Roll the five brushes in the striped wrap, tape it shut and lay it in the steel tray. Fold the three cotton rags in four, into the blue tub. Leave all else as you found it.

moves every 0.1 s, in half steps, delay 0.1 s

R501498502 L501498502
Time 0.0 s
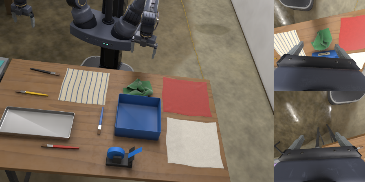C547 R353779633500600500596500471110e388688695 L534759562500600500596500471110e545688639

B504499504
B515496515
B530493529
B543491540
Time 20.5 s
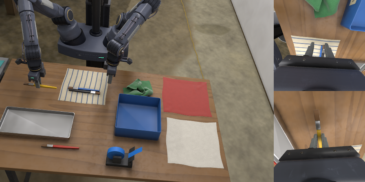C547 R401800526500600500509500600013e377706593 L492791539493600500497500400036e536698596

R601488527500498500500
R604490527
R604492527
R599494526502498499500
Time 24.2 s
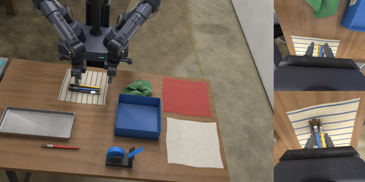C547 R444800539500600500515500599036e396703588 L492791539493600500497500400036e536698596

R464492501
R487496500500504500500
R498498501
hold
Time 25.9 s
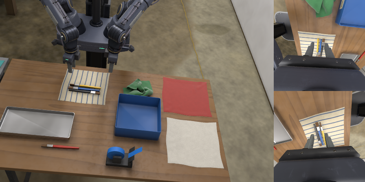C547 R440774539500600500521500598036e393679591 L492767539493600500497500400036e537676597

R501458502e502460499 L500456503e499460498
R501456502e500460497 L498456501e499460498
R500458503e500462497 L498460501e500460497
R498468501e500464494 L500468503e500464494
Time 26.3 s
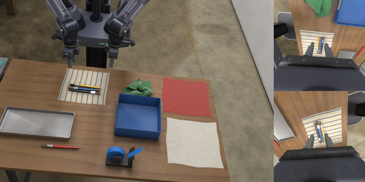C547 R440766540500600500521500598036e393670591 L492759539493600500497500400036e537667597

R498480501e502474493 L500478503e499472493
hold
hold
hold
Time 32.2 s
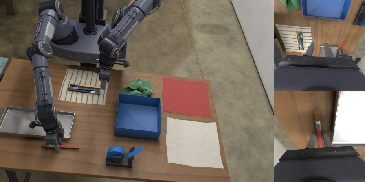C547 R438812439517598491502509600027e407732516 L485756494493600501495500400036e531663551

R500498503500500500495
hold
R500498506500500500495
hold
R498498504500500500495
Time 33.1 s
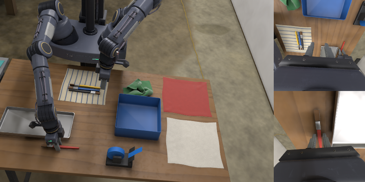C547 R438812439517598491502508600018e408732517 L485756494493600501495500400036e531663551

R500498503499500498495
hold
R498498504500500500495
R500498503
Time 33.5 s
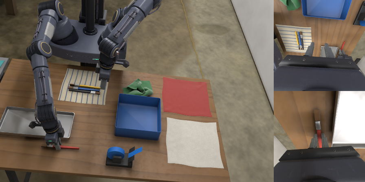C547 R438812439517598491502509600013e407731516 L485756494493600501495500400036e531663551

hold
hold
hold
R498480507
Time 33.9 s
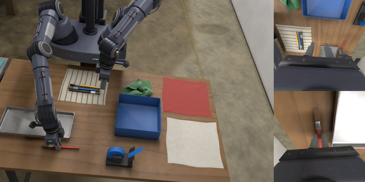C547 R438812439517598491502509600013e408732516 L485756494493600501495500400036e531663551

R499460511
R499446514
R501446520
R504456533
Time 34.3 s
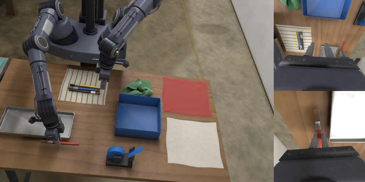C547 R438802441517598491502509600013e402720517 L485756494493600501495500400036e531663551

R508468546503500500500
R512476566e462442514
R515478582504502499500e462436520
R517480594
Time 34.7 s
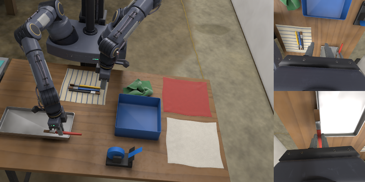C547 R441797455517598492503507600013e395705520 L485756494493600501495500400036e531663551

R520484598
R520490598504500499500
R519492597
R516496589
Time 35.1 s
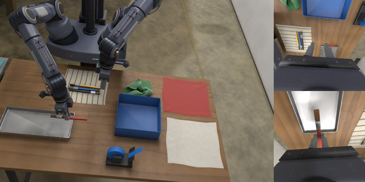C547 R445794475517598494504506600013e392691526 L485756494493600501495500400036e531663551

R516498584503500500500
R515500579
R515502579503500500500
R516502581504498499500
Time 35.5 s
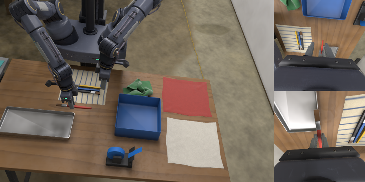C547 R449794493517598495504504600013e393683531 L485756494493600501495500400036e531663551

R513502581
R515504579503500500500
R515504579503500500500
R514506578503500500500
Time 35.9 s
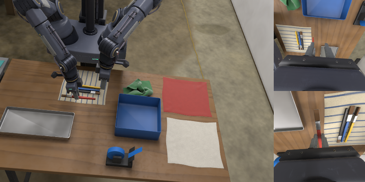C547 R452795510518598497503502600013e398677535 L485756494493600501495500400036e531663551

R512508576503500500500
R512510576503500500500
R510512570503500500500
R509532569
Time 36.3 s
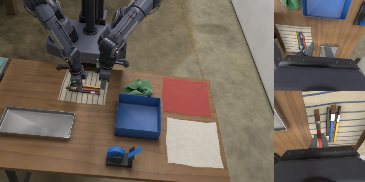C547 R455798526517598499504500600013e406672538 L485756494493600501495500400036e531663551

R508550562
R504544539
R502528514
R498518504
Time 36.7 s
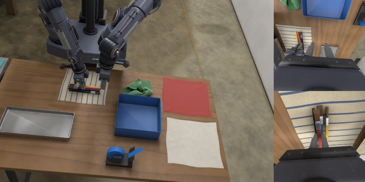C547 R456807534517598500504500600013e421675538 L485756494493600501495500400036e531663551

R498512501500498500514
R500504500500500500511
hold
R498498501
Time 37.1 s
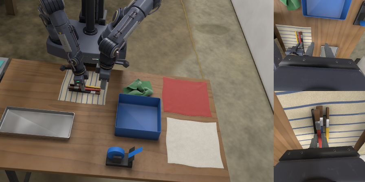C547 R456809534517599500504500600021e422676538 L485756494493600501495500400036e531663551

hold
hold
hold
hold
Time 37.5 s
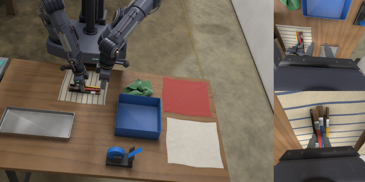C547 R456809534517599500504500600024e422676538 L485756494493600501495500400036e531663551

hold
hold
R498500501
hold
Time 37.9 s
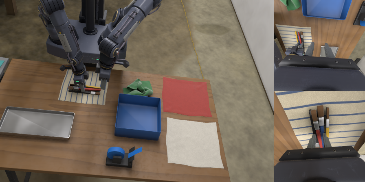C547 R456809534517599500504500600024e422676538 L485756494493600501495500400036e531663551

hold
hold
hold
hold
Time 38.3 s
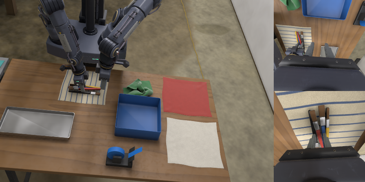C547 R456809534517598500504500600024e422676538 L485756494493600501495500400036e531663551

R498486501
R497472500500500500503
R494462500
R489460499
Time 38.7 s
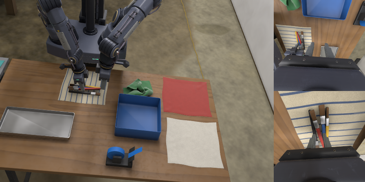C547 R455804534517599500504500600024e417673539 L485756494493600501495500400036e531663551

R482462494500512500500
R474468488500524500503
R459472480498528501500
R445474473500530503500
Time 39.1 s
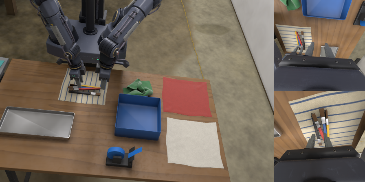C547 R449796531517599497518500598029e408667543 L485756494493600501495500400036e531663551

R435476466500530503500
R428476462498528501500
R420478455500528500500
R416480454501528502504
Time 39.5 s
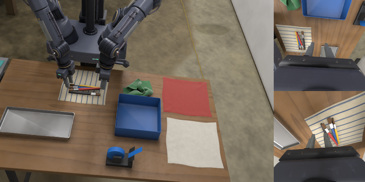C547 R431791521514599493541500591029e394665547 L485756494493600501495500400036e531663551

R414482452500528503500
R414486452498530501505
R417490452498530501500
R421494454500528503500
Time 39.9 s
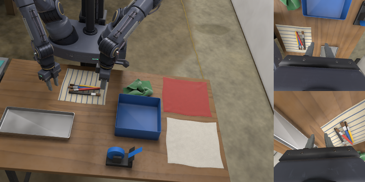C547 R415788511512599490558501581034e382665551 L485756494493600501495500400036e531663551

R424496451498528501500
R429498453498526501500
R427500452498524501500
R426502450497524500500
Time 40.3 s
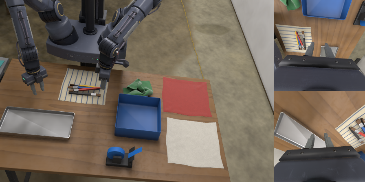C547 R399788500509599488573502568034e375668551 L485756494493600501495500400036e531663551

R423502447497526500500
R422500445497526500500
R424502444498524501500
R424504444498524501500
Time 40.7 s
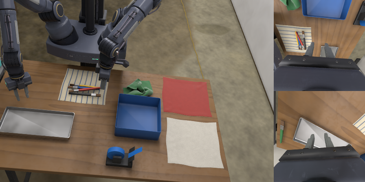C547 R380789486506599485586502551034e369673549 L484756494493600500495500400036e531663551

R425504443497526500500
R428504446497526500500
R431506446497526500500e479540478
R433506446497524500500e481542477
